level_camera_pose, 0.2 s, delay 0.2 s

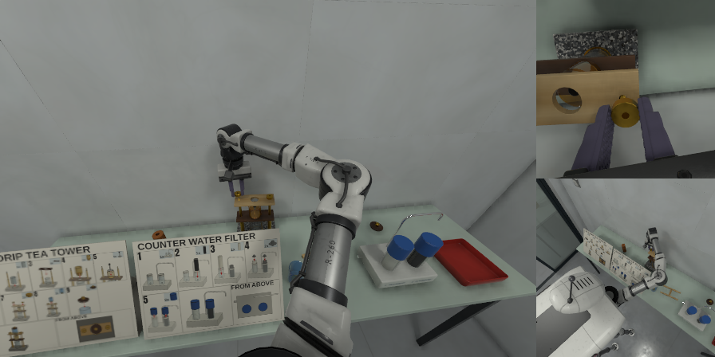R -117 431 530, 1 100 -1, -97 0 -23, 25. Base. Camera 699, 0 57 82, 100 0 0
R471608382501600499403500477025 B500500500

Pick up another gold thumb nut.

R472612382501600499403500477000
